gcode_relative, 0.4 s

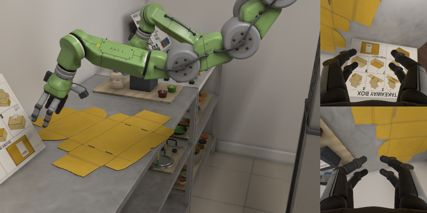R 646 -164 211, 40 -4 -92, 27 96 7, 29, tips 18 -23 146, 18 23 146, -18 23 146, -18 -23 146. L 716 349 198, 43 5 -90, -15 99 -2, 80, tips 18 48 147, 18 -48 147, -18 -48 147, -18 48 147. Base. Camera 47 1337 720, 27 -88 -39, -95 -30 3

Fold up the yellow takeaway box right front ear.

T1 G91 G1 X-8.4 Y-11.4 Z-0.3 A-3.2 B1.9 C0.8 S29.5
T2 G91 G1 X24.9 Y-32.3 Z12.7 A3.8 B-1.0 C-9.1 S80.2
